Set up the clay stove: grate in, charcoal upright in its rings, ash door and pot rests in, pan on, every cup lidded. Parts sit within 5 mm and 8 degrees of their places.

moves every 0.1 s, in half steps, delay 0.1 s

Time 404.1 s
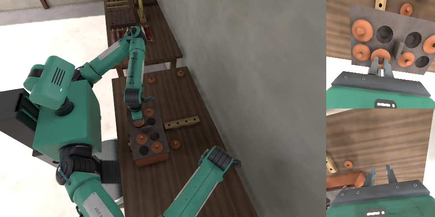C556 R547698296500600500524500403032e482644229 L465704369500600500524500403015e460636461

L496506500
L494516502
L494522502
L496522502
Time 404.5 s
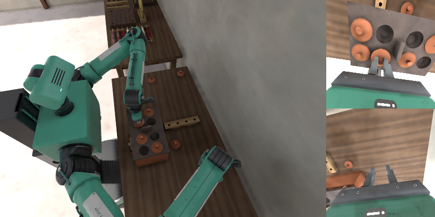C556 R547698296500600500524500403032e482644229 L464707369500600500524500403015e461637460

L496520500
L496516500500500500517
L498508502
hold
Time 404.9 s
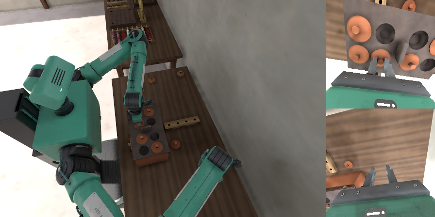C556 R547698296500600500524500403032e482644229 L464711369500600501524501403031e462639460

hold
L498496502
L498484502
L498472502
L498464506
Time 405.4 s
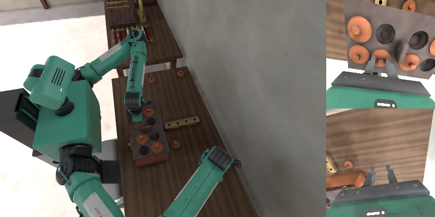C556 R548698296500600500524500403032e482644229 L464710369500600501524501403032e462639460

L499464514500500500508
L501478538
L503492564
L505500591e445518586
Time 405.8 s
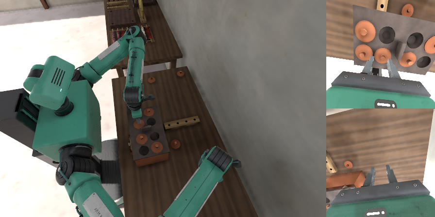C556 R547698296500600500524500403032e482644229 L464703373500600501524501403040e458636464

L506502607e430522595
R496496502 L505508611e424530594
L505516609500500500500e423540588
L506526607e419542582
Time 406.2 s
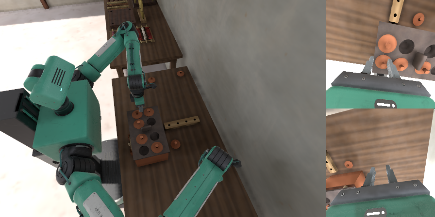C556 R547698296500600500524500403032e482644229 L466704394500600500524500403040e444641484

L506532607
L506534605
L506536605
L506536605
